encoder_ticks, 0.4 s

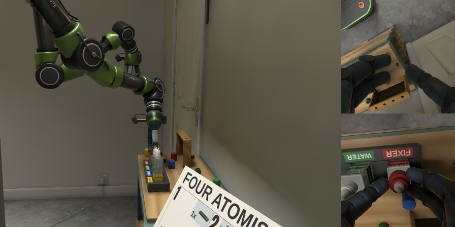R joints -42 32 43 -29 -103 -47, 496 79 915, 0 0 -100, 0 100 0, 20, tips 0 -19 146, 12 18 147, -12 17 147. L joints 11 -3 132 -27 -96 -147, 424 341 1141, 0 0 -100, 58 82 0, 17, tips 0 18 145, 12 -17 147, -12 -16 146. Torso joints 816. Base. Camera 370 -1088 1251, 16 97 -16, 99 -15 3
1573,2417,2537,1714,879,1508,20,0,-19,146,12,18,147,-12,17,147,2177,2008,3550,1746,954,373,17,0,18,145,12,-17,147,-12,-16,146,816,0,0,2048

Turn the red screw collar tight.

1579,2435,2506,1744,863,1566,2,0,-13,143,12,12,145,-12,14,145,2177,2008,3550,1746,954,373,17,0,17,145,12,-17,147,-12,-16,146,816,0,0,2048
